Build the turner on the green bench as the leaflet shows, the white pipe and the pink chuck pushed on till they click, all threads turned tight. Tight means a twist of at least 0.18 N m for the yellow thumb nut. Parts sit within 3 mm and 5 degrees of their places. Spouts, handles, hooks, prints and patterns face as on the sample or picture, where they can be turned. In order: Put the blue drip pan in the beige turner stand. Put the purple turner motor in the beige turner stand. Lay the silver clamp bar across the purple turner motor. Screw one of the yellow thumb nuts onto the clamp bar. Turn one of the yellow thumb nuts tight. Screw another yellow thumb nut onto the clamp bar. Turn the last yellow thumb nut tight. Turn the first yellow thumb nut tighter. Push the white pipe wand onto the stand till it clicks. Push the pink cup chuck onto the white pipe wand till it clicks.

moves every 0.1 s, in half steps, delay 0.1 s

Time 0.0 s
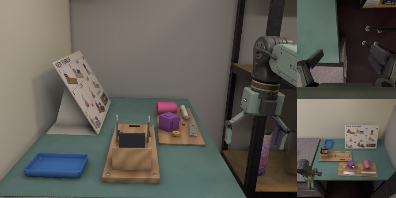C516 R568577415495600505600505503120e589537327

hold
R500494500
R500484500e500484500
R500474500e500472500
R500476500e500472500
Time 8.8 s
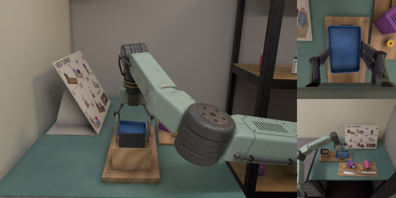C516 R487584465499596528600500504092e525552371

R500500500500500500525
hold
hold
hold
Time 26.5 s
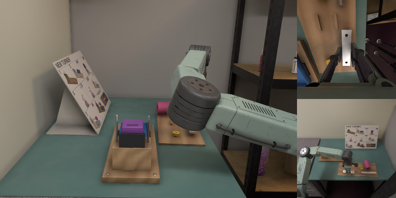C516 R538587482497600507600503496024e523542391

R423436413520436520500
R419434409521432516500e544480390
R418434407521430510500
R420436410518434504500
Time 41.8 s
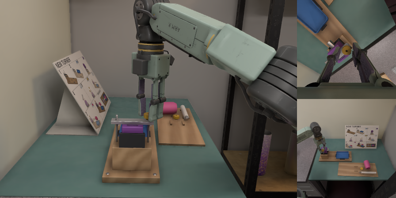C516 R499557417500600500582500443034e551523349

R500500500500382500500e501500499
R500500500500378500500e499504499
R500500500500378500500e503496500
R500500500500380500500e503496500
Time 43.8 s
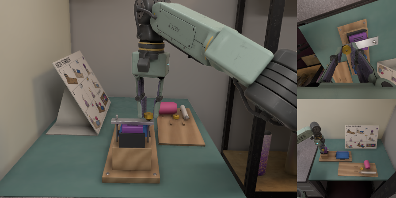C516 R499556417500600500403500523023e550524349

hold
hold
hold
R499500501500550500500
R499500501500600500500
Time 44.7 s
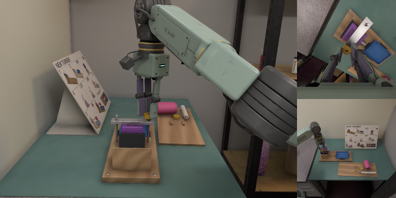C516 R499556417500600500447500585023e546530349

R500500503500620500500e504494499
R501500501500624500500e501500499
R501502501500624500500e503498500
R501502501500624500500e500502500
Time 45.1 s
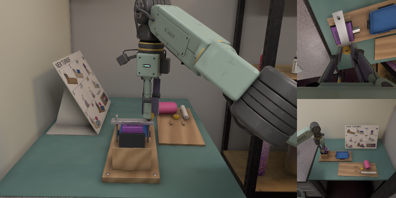C516 R499556417500600500532500595023e545531348

R501502501500620500500e500500500
R501502501500622500500e500500500
R501502501500620500500e497506500
R501502501500622500500e500500500
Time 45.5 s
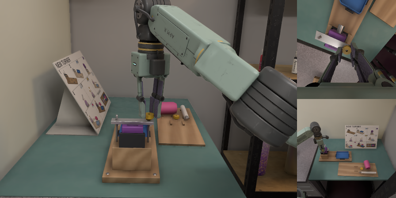C516 R499556417500600500594500535023e545531349

R503502500500620500500e499502499
R501502499500620500500e501500499
R501502499500622500500e501500499
R501502499500620500500e499504499
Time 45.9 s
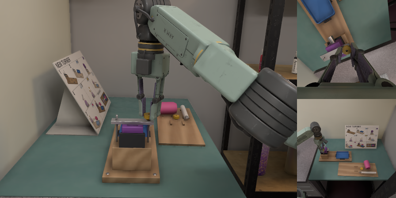C516 R499556418500600500586500449023e545531349

R501502499500622500500e503496497
R501502499500620500500e503498497
R501502499500622500500e501502499
R499502499500622500500
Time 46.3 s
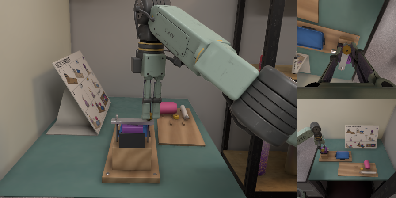C516 R499556418500600500515500401023e545531349

R499502499500620500500e496508499
R499502499500614500500
R499502499500572500500
R499502499500526500500e500504500
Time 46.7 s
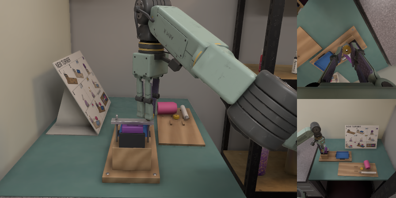C516 R499556417500600500434500425023e544533349

hold
hold
R499502499500498500511
hold
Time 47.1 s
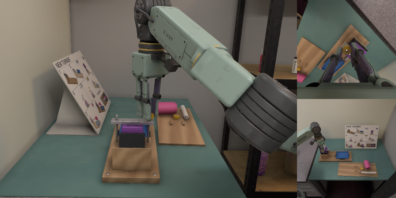C516 R499556417500600500425500433023e544533349

hold
hold
R500498500500492500500
R500500500500450500500
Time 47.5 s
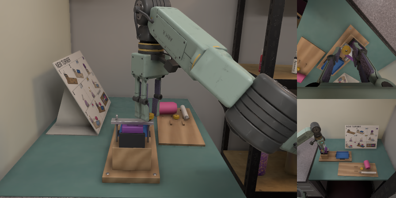C516 R499557417500600500426500433034e544533349

R500500500500406500500
R501500501501382501500
R501498501501380501500e531452498
R500500500500380500500e525462500
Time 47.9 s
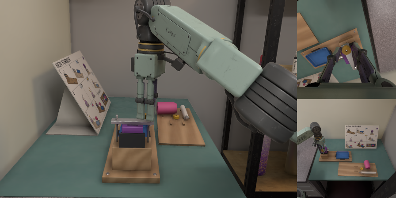C516 R499556417500600500474500403034e547528348

R499500499500380500500e514478503
R499500499500378500500e504496499
R500498500501380501500e501498499
R501500501501378501500e501500499
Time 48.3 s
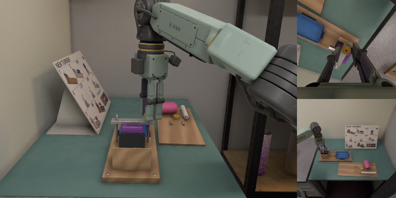C516 R499556417500600499559500419034e551522349

R500500500500376500500e497504500
R500500500501376499500e497504500
R499500501501378499500e503498500
R500500500500380500500e503498500
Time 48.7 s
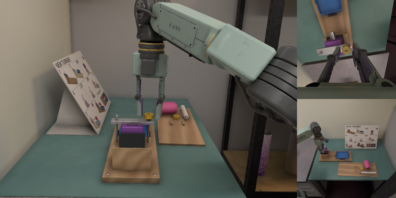C516 R499556417500600500600500496034e551523349

R500500500500380500500e501498499
R500500500500380500500e501498499
R500500500500376500500e497504500
R500500500500376500500e497506500
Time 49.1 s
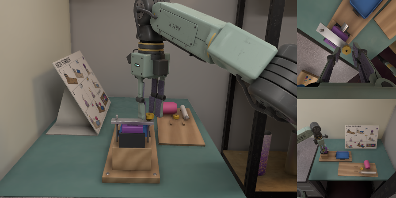C516 R499556417500600500575500566034e551522349

R500500500500380500500e500500500
R500500500500376500500e499502499
R500500500500378500500e503496500
R500502500500380500500e504494501
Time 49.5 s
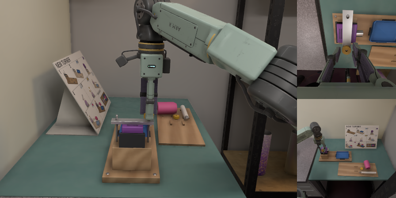C516 R499556417500600500482500598034e551523348

R500500500500380500500e500502500
R500500500500378500500e496506499
R500500500500386500477e497502500
R500500500500430500500
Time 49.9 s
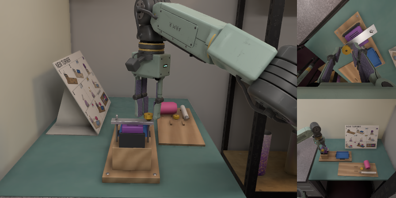C516 R499556417500600500418500558034e551523349

R500500500500472500500
hold
hold
hold
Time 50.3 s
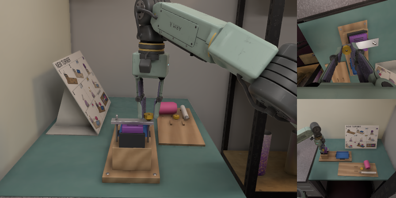C516 R499556417500600500402500518024e551522349

hold
hold
hold
hold
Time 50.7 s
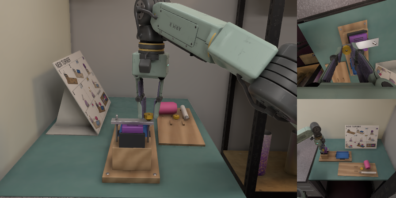C516 R499556417500600500402500519023e551522349

R500500500500550500500
R500500500500598500500
R500500500500620500500
R500500500500620500500
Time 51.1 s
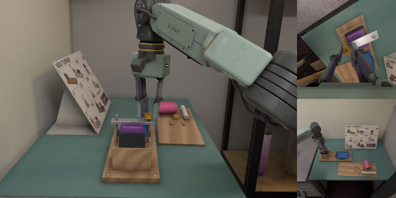C516 R499556417500600500414500551023e549526348

R500500500500620500500e484524501
R500500500500622500500e497504500
R500500500500620500500e499502501
R500500500500620500500e501498501
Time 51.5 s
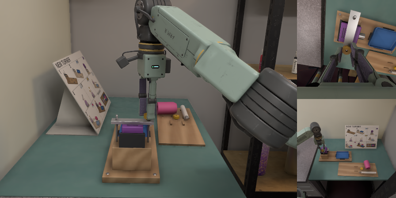C516 R499556417500600500486500599023e545531348

R500500500500624500500e496506501
R500500500500624500500e500500500
R500500500500622500500e506490500
R501500501500620500500e500498500
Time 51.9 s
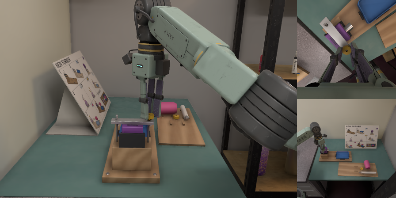C516 R499557417500600500568500573023e545532348

R501500501499622501500e500498500
R501500501500622500500e499502501
R500500500500620500500e500502500
R500500500499622501500e501498499
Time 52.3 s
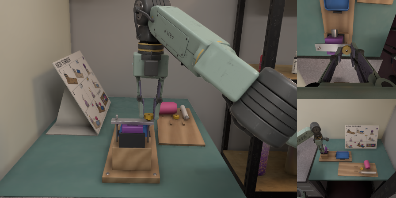C516 R499557417500600500600500494023e545531348

R500500500500620500500e499504499
R500500500500620500500e501500499
R500500500500622500500e499504499
R500500500500620500500e501500499
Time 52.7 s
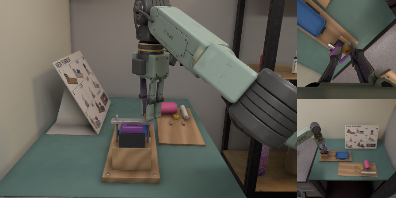C516 R499557417500600500557500418023e545531349

R500500500501618501500e506494497
R500500500501622501500e501502499
R500500500500622500500
R500500500500612500500e484526501
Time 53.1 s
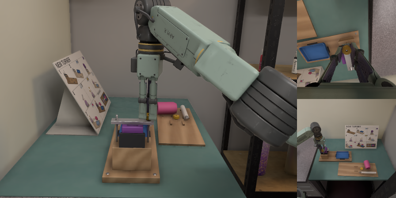C516 R499557417500600500473500404023e545531349

R500500500500574500500
hold
hold
hold
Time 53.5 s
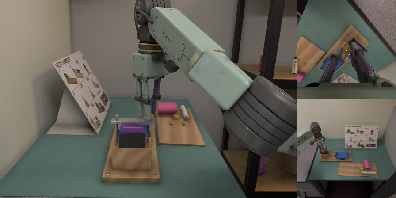C516 R499557417500600500427500431023e543535349

R499500499500500500511
hold
hold
hold
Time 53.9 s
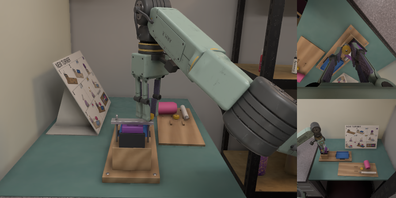C516 R499557417500600500427500432027e543535349

hold
hold
R501500501500474500500e510488496
R501500501500426500500
R500500500500392500500
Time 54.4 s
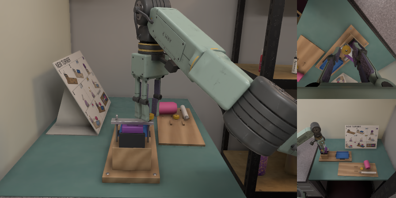C516 R499557417500600500432500427034e544534349

R499500499501382501500e533454496
R500500500501376501500
R501498499500378500500e520470500
R500498500501378499500e508486500
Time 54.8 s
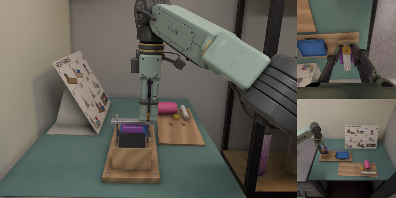C516 R499557417500600500509500400034e550524348

R500500500503378500500e503496500
R500500500500380500500e503498500
R500500500500378500500e501496501
R500500500500380500500e500500500
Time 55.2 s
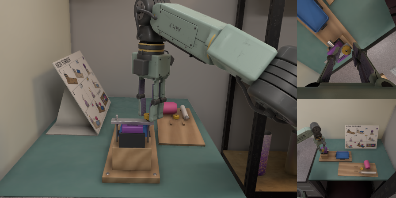C516 R499557417500600500577500436034e551523348

R500500500500380500500e496506499
R500500500500380500500e497502500
R500500500500380500500e500500500
R500500500500378500500e503498500
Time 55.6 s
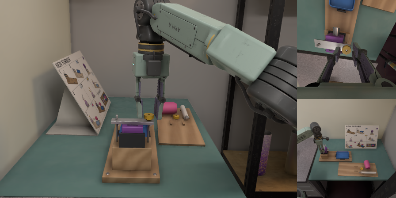C516 R499557417500600500595500530034e551523348

R500498500500378500500e504494501
R500500500500380500500e500500500
R500500500500380500500e496506499
R500500500500378500500e499502499
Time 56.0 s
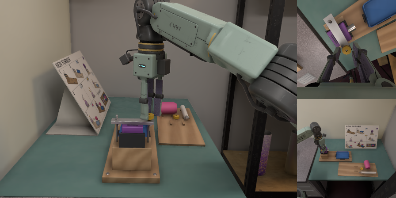C516 R499556417500600500547500589034e551522349

R500500500500376500500e500500500
R501500501500378500500e497504500
R500500500500378500500e503496500
R500500500500376500500e503496500
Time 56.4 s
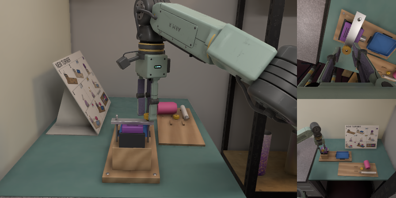C516 R499556417500600500451500587034e551523348

R500500500500380500500e499502501
R500500500500404500477e497506500
R500500500500452500500
hold
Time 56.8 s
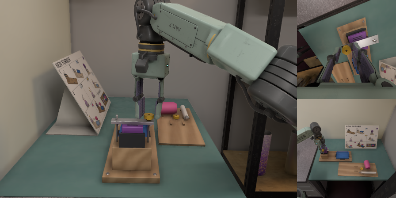C516 R499557417500600500403500522034e551523349

hold
R500500500500500500500
hold
hold
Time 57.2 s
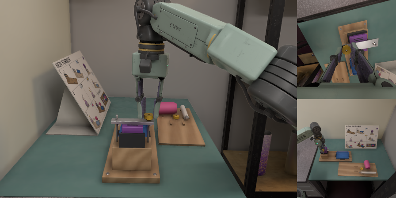C516 R499556417500600500401500517024e551523348

hold
hold
hold
R500500500500550500500
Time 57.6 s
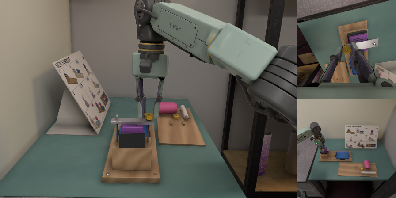C516 R499556417500600500401500517023e551522349

R500500500500600500500
R500500500500620500500
R500500500500622500500e477532503
R500500500500622500500e484522501
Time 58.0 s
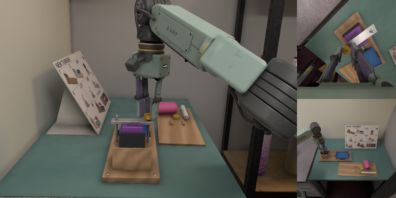C516 R499556417500600500426500568023e547528348

R500500500500620500500e497504500
R500500500500622500500e497504500
R500500500500622500500e500500500
R500500500500622500500e500500500
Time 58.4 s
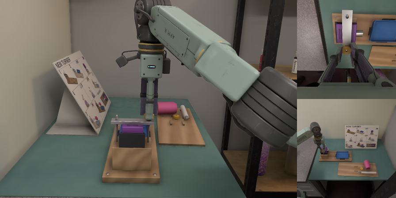C516 R499556417500600500506500600023e545531348

R500500500500622500500e499502501
R500500500500624500500e501496501
R500500500500622500500e503496500
R500500500499624501500e500498500
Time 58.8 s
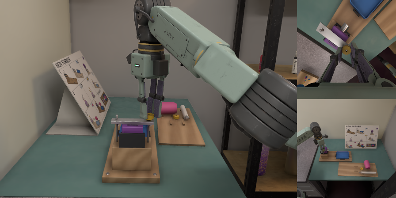C516 R499557417500600500581500558023e545531348

R500500500499622501500e500498500
R500500500500620500500e497504500
R500500500500620500500e503498500
R500500500500624500500e500502500
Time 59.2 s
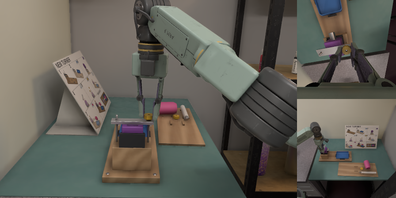C516 R499557417500600500599500484023e545531348

R500500500500624500500e501500499
R500500500500624500500e499504499
R500500500501622501500e500500500
R500500500501622501500e506494497
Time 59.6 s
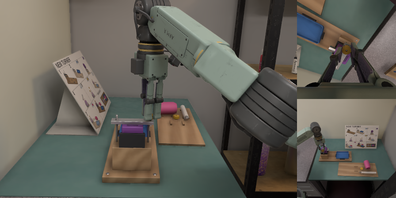C516 R499557417500600500549500413023e545531349

R500500500501620501500
R500500500501624501500e492516500
R500500500500616500500e496510499
R500500500500574500500
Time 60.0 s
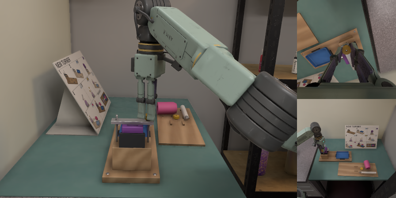C516 R499557417500600500453500412023e544533349

R500500500500528500500
hold
hold
R500500500500500500511
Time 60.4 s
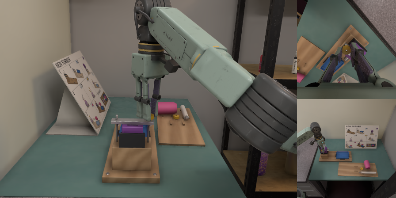C516 R499557417500600500427500432023e544533349

hold
hold
hold
R500500500500492500500
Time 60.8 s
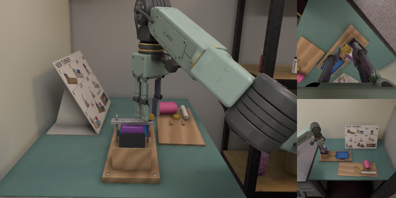C516 R499557417500600500427500432034e544533349

R500500500500452500500e516480496
R500500500500410500500
R500500500501388501500
R500500500501386501500e531456498
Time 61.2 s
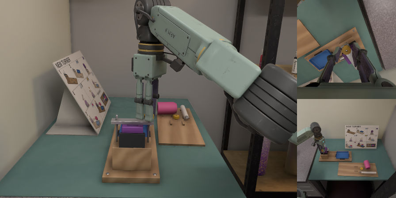C516 R499557417500600500462500407034e546530349

R500500500500386500500e523466500
R500498500500386500500e513480502
R500500500501384501500e501498499
R500500500501386501500e500502497
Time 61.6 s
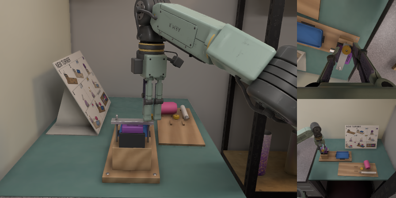C516 R499557417500600499544500410034e551523349

R500500500501386499500e500502500
R500500500501386499500e500500500
R500500500500386500500e500498500
R500500500500386500500e497502500
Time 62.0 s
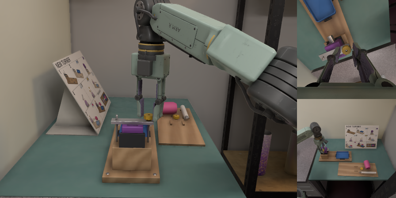C516 R499557417500600500593500463034e551523348

R500500500500384500500e500502500
R500500500500386500500e503496500
R500500500500386500500e501498501
R500500500500386500500e500500500
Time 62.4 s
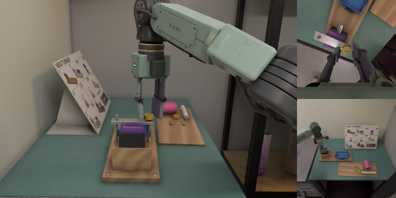C516 R499557417500600500584500554034e551523348

R500500500500386500500e500502500
R500500500500384500500e500500500
R500500500500384500500e500498500
R500500500500386500500e497502500
